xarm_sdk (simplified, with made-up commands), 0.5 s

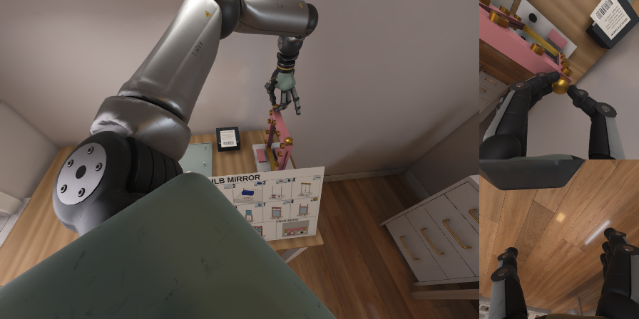R 92 -351 411, 0 -12 -99, 100 4 -1, 126, tips 0 -79 143, 23 77 145, 0 78 144, -23 78 145. L 644 433 1057, 0 0 -100, 2 100 0, 21, tips 0 22 145, 23 -8 146, 0 -17 147, -23 -88 140. Base. Head 49 53. Camera 103 57 1527, 40 45 -80, 75 -66 0
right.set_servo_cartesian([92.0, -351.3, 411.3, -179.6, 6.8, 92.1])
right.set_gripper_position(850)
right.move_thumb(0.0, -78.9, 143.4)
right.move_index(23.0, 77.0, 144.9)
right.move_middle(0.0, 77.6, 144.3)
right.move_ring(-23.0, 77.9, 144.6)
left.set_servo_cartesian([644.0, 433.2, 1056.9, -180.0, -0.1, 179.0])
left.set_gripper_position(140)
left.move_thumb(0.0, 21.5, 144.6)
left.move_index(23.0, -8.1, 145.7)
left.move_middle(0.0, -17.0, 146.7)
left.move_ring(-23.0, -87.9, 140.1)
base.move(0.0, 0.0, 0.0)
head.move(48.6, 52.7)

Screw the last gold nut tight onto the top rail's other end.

right.set_servo_cartesian([92.1, -351.4, 410.9, -179.6, 6.8, 92.1])
right.move_thumb(0.0, -79.5, 142.6)
right.move_index(23.0, 76.9, 145.2)
right.move_middle(0.0, 77.7, 144.3)
left.set_servo_cartesian([639.8, 426.9, 1057.6, -180.0, -0.2, 111.5])
left.set_gripper_position(41)
left.move_thumb(0.0, 10.8, 140.9)
left.move_index(23.0, -2.6, 143.2)
left.move_middle(0.0, -8.3, 143.7)
left.move_ring(-23.0, -80.9, 143.5)
base.move(0.1, 0.0, 0.0)
